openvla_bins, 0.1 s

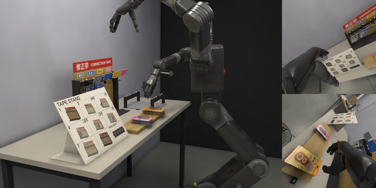R 52 9 2007, -23 93 29, -40 18 -90, 48, tips 15 15 124, 23 79 125, 6 79 125, -10 40 66, -21 39 60. L -74 -304 1421, 1 98 20, 97 4 -25, 96, tips 15 12 123, 21 -106 124, 4 -106 125, -13 -107 122, -28 -104 102. Base. Camera 542, -1 -98 -19

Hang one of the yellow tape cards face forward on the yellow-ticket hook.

137 132 131 122 135 119 129 128 128 128 128 128 128 128 128 128 128 128 128 128 128 128 128 128 128 128 128 128 255 128 128 128 128 128 128 128 128 128 128 128 128 128 128 128 128 128 128
